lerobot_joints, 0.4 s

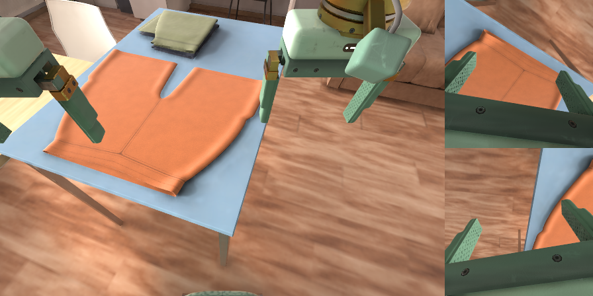R joints 128 36 -90 121 -102 113 -132, 394 -119 262, 0 0 -100, 0 100 0, 110. L joints 116 55 -70 133 -113 136 -148, 350 216 273, 0 0 -100, 0 100 0, 110. Torso joints 231. Base. Head 0 55. Camera 185 0 473, 57 0 -82, 0 -100 0
{"right_j1.pos": 128.4, "right_j2.pos": 36.3, "right_j3.pos": -89.8, "right_j4.pos": 120.5, "right_j5.pos": -101.6, "right_j6.pos": 113.3, "right_j7.pos": -132.4, "right_grip.pos": 100, "left_j1.pos": 116.5, "left_j2.pos": 55.4, "left_j3.pos": -69.9, "left_j4.pos": 132.7, "left_j5.pos": -112.9, "left_j6.pos": 135.8, "left_j7.pos": -147.9, "left_grip.pos": 100, "t1.pos": 230.7, "forward.pos": 0.0, "left.pos": 0.0, "turn_left.pos": 0.0, "pan.pos": 0.0, "tilt.pos": 55.0}

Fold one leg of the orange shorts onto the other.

{"right_j1.pos": 128.4, "right_j2.pos": 36.3, "right_j3.pos": -89.8, "right_j4.pos": 120.5, "right_j5.pos": -101.6, "right_j6.pos": 113.2, "right_j7.pos": -132.3, "right_grip.pos": 100, "left_j1.pos": 116.5, "left_j2.pos": 55.4, "left_j3.pos": -69.9, "left_j4.pos": 132.7, "left_j5.pos": -112.9, "left_j6.pos": 135.8, "left_j7.pos": -147.9, "left_grip.pos": 100, "t1.pos": 230.7, "forward.pos": 9.8, "left.pos": -80.5, "turn_left.pos": 13.2, "pan.pos": 0.0, "tilt.pos": 55.0}
